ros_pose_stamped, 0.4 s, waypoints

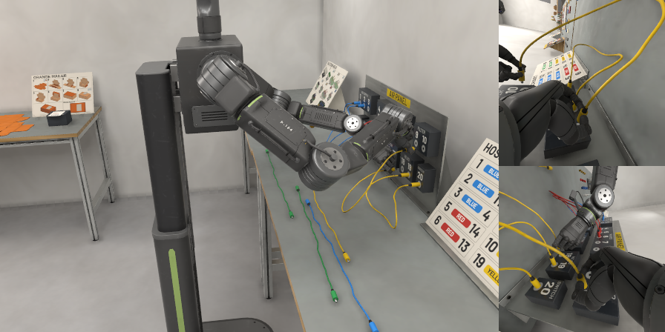R 631 -49 211, 64 5 -77, 0 100 6, 3, tips 14 27 90, 17 48 92, 6 38 53, -8 36 47, -18 35 43. L 634 75 91, 62 -5 -78, 1 100 -6, 3, tips 14 -27 90, 16 -47 92, 5 -38 53, -8 -36 47, -18 -35 43. Base. Camera 47 -1218 687, 7 92 -38, 99 -10 -5
right_pose: {position: {x: 0.6312, y: -0.0489, z: 0.2107}, orientation: {x: 0.009, y: 0.941, z: 0.029, w: 0.338}}
right_gripper: {position: 0.0028}
right_thumb: {thumb_x: 0.0142, thumb_y: 0.0272, thumb_z: 0.0897}
right_index: {index_x: 0.0166, index_y: 0.0476, index_z: 0.0917}
right_middle: {middle_x: 0.0056, middle_y: 0.0377, middle_z: 0.0527}
right_ring: {ring_x: -0.0084, ring_y: 0.0359, ring_z: 0.0473}
right_little: {little_x: -0.0179, little_y: 0.0349, little_z: 0.0429}
left_pose: {position: {x: 0.6335, y: 0.0748, z: 0.0909}, orientation: {x: -0.007, y: 0.943, z: -0.032, w: 0.330}}
left_gripper: {position: 0.0027}
left_thumb: {thumb_x: 0.0136, thumb_y: -0.0271, thumb_z: 0.0901}
left_index: {index_x: 0.0165, index_y: -0.0472, index_z: 0.0921}
left_middle: {middle_x: 0.0055, middle_y: -0.0376, middle_z: 0.0530}
left_ring: {ring_x: -0.0083, ring_y: -0.0358, ring_z: 0.0473}
left_little: {little_x: -0.0181, little_y: -0.0353, little_z: 0.0429}
base: {forward: 0.0000, left: 0.0000, turn_left: 0.000}

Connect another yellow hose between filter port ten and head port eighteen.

right_pose: {position: {x: 0.6389, y: -0.0459, z: 0.2100}, orientation: {x: 0.010, y: 0.940, z: 0.029, w: 0.339}}
right_gripper: {position: 0.0003}
right_thumb: {thumb_x: 0.0151, thumb_y: 0.0302, thumb_z: 0.0887}
right_index: {index_x: 0.0156, index_y: 0.0436, index_z: 0.0897}
right_middle: {middle_x: 0.0056, middle_y: 0.0377, middle_z: 0.0537}
right_ring: {ring_x: -0.0084, ring_y: 0.0360, ring_z: 0.0471}
right_little: {little_x: -0.0176, little_y: 0.0349, little_z: 0.0429}
left_pose: {position: {x: 0.6411, y: 0.0747, z: 0.0879}, orientation: {x: -0.008, y: 0.943, z: -0.031, w: 0.331}}
left_gripper: {position: 0.0000}
left_thumb: {thumb_x: 0.0165, thumb_y: -0.0309, thumb_z: 0.0883}
left_index: {index_x: 0.0160, index_y: -0.0432, index_z: 0.0900}
left_middle: {middle_x: 0.0055, middle_y: -0.0376, middle_z: 0.0529}
left_ring: {ring_x: -0.0086, ring_y: -0.0356, ring_z: 0.0475}
left_little: {little_x: -0.0179, little_y: -0.0354, little_z: 0.0429}
base: {forward: 0.0000, left: 0.0002, turn_left: 0.000}
